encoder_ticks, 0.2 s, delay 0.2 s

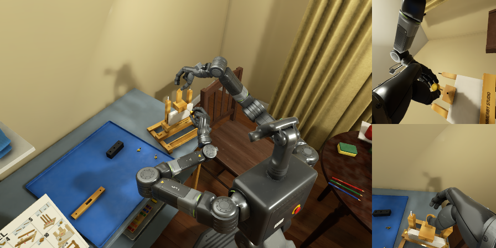R joints 97 8 -38 72 47 -87 52, 654 3 344, 14 48 -87, 99 -1 15, 26, tips 15 26 124, 24 67 126, 6 67 125, -10 41 66, -21 39 60. L joints 85 28 -93 122 -37 -75 49, 546 -9 234, 99 9 -8, -12 69 -71, 16, tips 16 -32 124, 24 -63 125, 6 -64 125, -10 -43 56, -22 -41 51. Torso joints 195. Base. Camera -172 621 1137, 54 -44 -72, -58 -81 7
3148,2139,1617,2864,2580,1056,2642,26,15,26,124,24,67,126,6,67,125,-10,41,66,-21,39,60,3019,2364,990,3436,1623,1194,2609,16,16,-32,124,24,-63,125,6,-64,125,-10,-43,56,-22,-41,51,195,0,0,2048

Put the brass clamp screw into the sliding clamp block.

3149,2139,1618,2864,2580,1056,2642,26,14,26,124,24,66,126,6,67,125,-10,41,66,-21,39,60,3004,2385,962,3396,1532,1245,2662,1,17,-52,117,22,-54,122,6,-54,121,-10,-43,56,-21,-41,51,195,0,0,2048
